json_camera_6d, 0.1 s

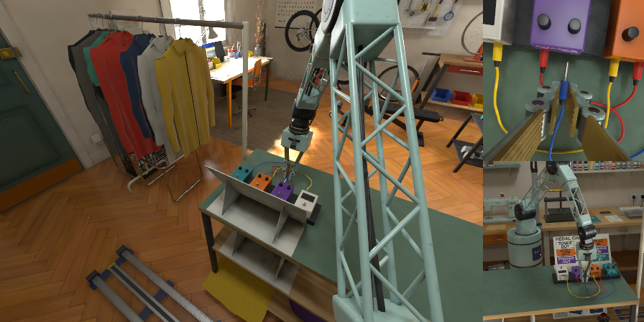R 239 69 1050, -7 85 52, -85 -32 42, 11. Base. Camera 777, 0 -78 -62
{"arm": {"position": [0.239, 0.069, 1.050], "rotation": [-0.528, 0.409, -0.745, -0.847, -0.322, 0.423], "gripper": 0.011}, "base": [0.000, 0.000, 0.000]}

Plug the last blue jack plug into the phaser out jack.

{"arm": {"position": [0.236, 0.080, 1.055], "rotation": [-0.525, 0.411, -0.745, -0.848, -0.329, 0.416], "gripper": 0.000}, "base": [0.000, 0.000, 0.000]}
